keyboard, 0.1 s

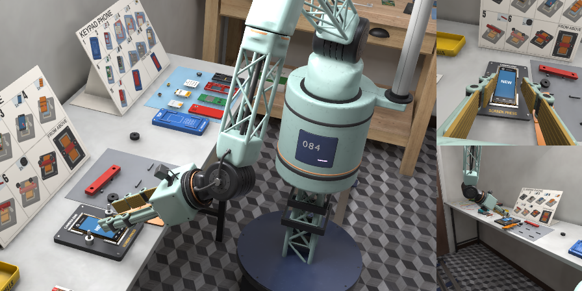R -180 979 1120, -77 58 27, 32 -2 95, 61. Camera 1051, 4 56 83, 100 -7 0

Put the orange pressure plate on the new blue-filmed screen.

> a1 f5 s1
